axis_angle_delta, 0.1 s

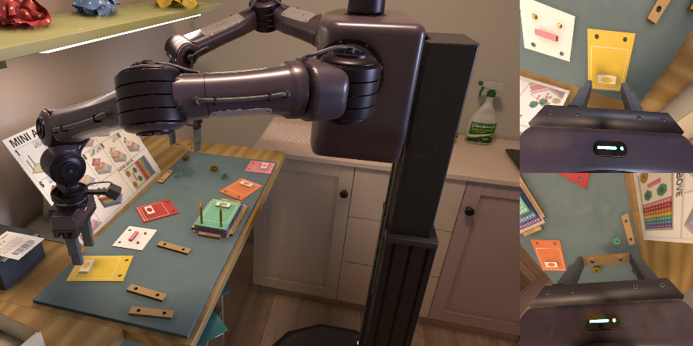R 544 -182 133, 0 0 -100, 96 -27 0, 85. L 594 276 62, 0 0 -100, -25 97 0, 54. Base. Camera 68 868 615, 20 -87 -46, -97 -23 2

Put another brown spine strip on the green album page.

right position: -3.5 5.4 1.5; rotation: -0.01 0.02 1.00 2.5; gripper: 7.4
left position: 0.0 0.0 0.0; rotation: -0.98 -0.02 -0.20 0.1
base: 0.0 0.0 0.0
